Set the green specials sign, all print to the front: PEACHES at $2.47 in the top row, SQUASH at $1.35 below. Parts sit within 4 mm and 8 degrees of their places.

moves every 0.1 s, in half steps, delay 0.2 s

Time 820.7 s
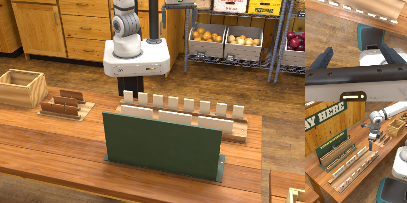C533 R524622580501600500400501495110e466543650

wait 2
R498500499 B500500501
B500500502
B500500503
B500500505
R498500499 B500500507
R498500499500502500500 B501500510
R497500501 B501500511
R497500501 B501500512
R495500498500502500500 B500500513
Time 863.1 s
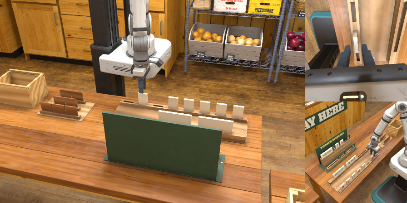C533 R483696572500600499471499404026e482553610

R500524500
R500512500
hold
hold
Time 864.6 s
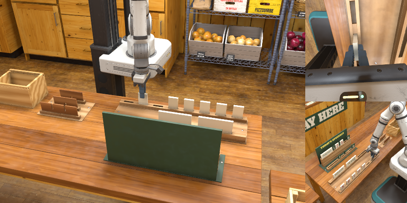C533 R483702572500600499471499404009e482556604

R499452497
R498456481
R497462463
R493464438
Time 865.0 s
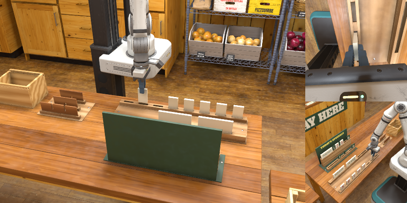C533 R483693571500600499471499404009e482551614

R491464417
R490466401
R489468394
R489468394
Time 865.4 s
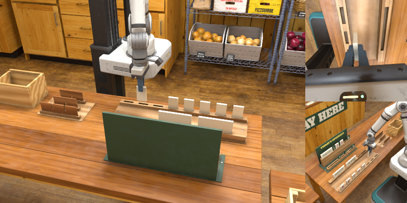C533 R482686558500600500471500404009e481552611

R489468394
R489470394
R487470393
R487470393
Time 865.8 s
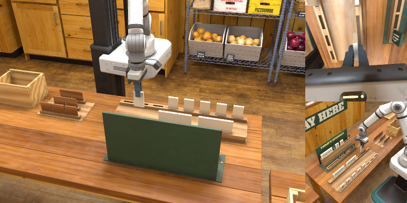C533 R479678533500600500471500404009e480557602

R487472393
R487476393
R486480395
R488488405
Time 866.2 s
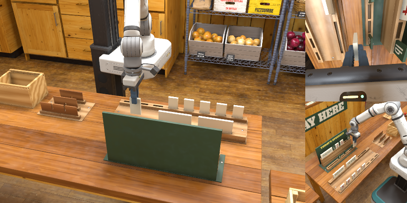C533 R477673514500600500471500404009e479565590

R488496420
R489502442
R491506463
R496506480
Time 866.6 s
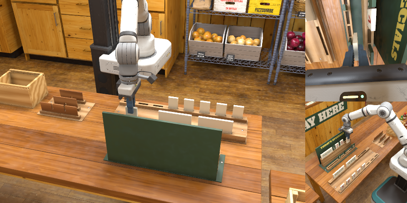C533 R474671495500600500471500404009e478575580

hold
hold
R501498503
hold
